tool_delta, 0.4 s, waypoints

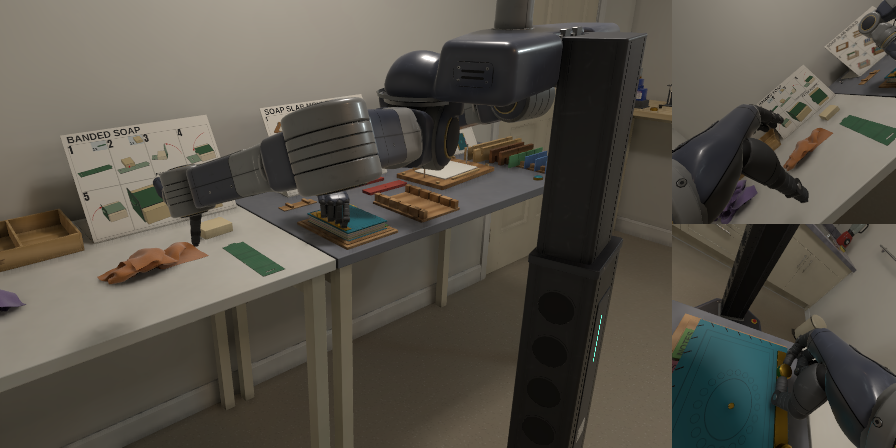R -1 548 1331, 2 100 -4, 31 -4 -95, 7, tips 17 31 106, 18 62 108, 7 44 68, -9 40 60, -21 40 55. L -277 360 950, -19 84 51, 30 55 -78, 96, tips 15 12 123, 21 -106 124, 4 -106 125, -13 -107 122, -28 -104 102. Base. Camera 583, -1 38 93, 100 2 0

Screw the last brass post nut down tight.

R501498500499495596493t501504498i501493497m500500496r500501497l500502497 L501500500t500500500 B500500500
